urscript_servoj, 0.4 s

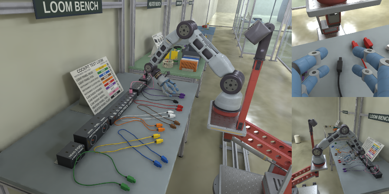R joints 12 45 101 3 88 -88, 640 -64 80, -79 22 -58, 27 96 0, 42, tips 18 -29 147, 18 29 147, -18 29 147, -18 -29 146. Torso joints 415. Base. Camera 420 1260 679, 28 -86 -44, -94 -33 4
servoj([0.2082, 0.7875, 1.7680, 0.0489, 1.5415, -1.5335])
rq_move(171)
set_thumb([0.018, -0.029, 0.147])
set_index([0.018, 0.029, 0.147])
set_middle([-0.018, 0.029, 0.147])
set_ring([-0.018, -0.029, 0.146])
set_torso([0.415])
set_base([0.000, 0.000, 0.0000])

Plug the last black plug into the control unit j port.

servoj([0.2362, 0.8285, 1.7638, 0.0769, 1.5053, -1.5220])
rq_move(204)
set_thumb([0.018, -0.019, 0.147])
set_index([0.018, 0.019, 0.147])
set_middle([-0.018, 0.020, 0.147])
set_ring([-0.018, -0.020, 0.146])
